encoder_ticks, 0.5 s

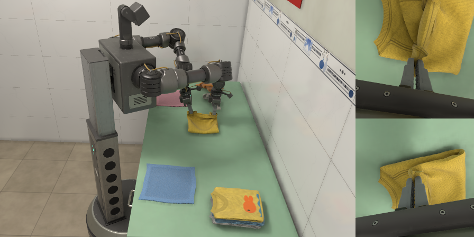R joints 91 5 -113 74 -68 7 10, 568 -78 862, -1 0 -100, -50 -87 1, 4. L joints 94 -1 -118 111 -59 -22 -11, 443 -6 865, 26 -14 -96, -50 -87 0, 6. Torso joints 753. Base. Camera -426 -1415 1838, 41 74 -53, 88 -47 3
3080,2102,762,2890,1271,2129,2164,4,3123,2034,704,3311,1377,1793,1925,6,753,0,0,2048

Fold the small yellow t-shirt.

3039,2029,729,2738,1301,2162,2120,3,3084,2091,673,3270,1434,1778,1805,4,752,0,0,2048
